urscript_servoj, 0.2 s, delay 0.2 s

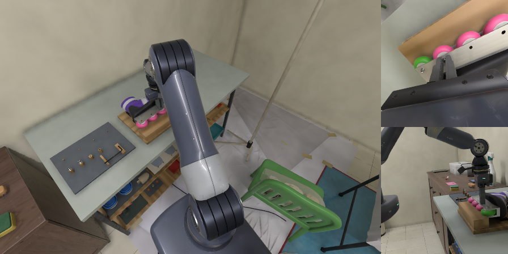R joints 11 55 62 1 64 166, 610 -90 98, 0 -1 -100, -4 100 -1, 9. Torso joints 512. Base. Camera -5 143 720, 52 -36 -78, -55 -83 1
servoj([0.1968, 0.9548, 1.0810, 0.0127, 1.1118, 2.8972])
rq_move(235)
set_torso([0.512])
set_base([0.000, 0.000, 0.0000])

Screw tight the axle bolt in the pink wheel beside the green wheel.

servoj([0.1969, 0.9538, 1.0834, 0.0120, 1.1084, 2.8976])
rq_move(210)
set_base([0.000, 0.000, 0.0001])
